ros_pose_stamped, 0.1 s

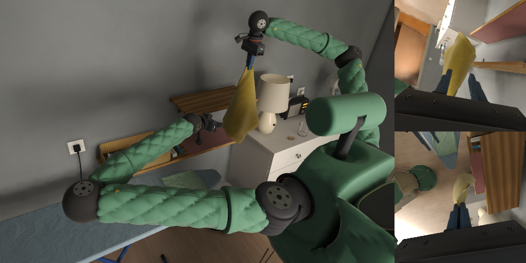R 655 -108 599, 9 -1 -100, 100 0 9, 3. L 601 101 365, 35 -85 -40, 93 38 0, 39. Base. Camera -255 733 975, 72 -45 -53, -50 -86 4
right_pose: {position: {x: 0.6545, y: -0.1079, z: 0.5993}, orientation: {x: 0.708, y: 0.705, z: 0.029, w: 0.034}}
right_gripper: {position: 0.0027}
left_pose: {position: {x: 0.6015, y: 0.1009, z: 0.3650}, orientation: {x: 0.466, y: 0.694, z: -0.305, w: 0.456}}
left_gripper: {position: 0.0385}
base: {forward: 0.0000, left: 0.0000, turn_left: 0.000}

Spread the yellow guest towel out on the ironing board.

right_pose: {position: {x: 0.6541, y: -0.1092, z: 0.5986}, orientation: {x: 0.708, y: 0.705, z: 0.026, w: 0.032}}
right_gripper: {position: 0.0000}
left_pose: {position: {x: 0.6014, y: 0.0993, z: 0.3646}, orientation: {x: 0.466, y: 0.694, z: -0.305, w: 0.456}}
base: {forward: 0.0000, left: 0.0001, turn_left: 0.000}
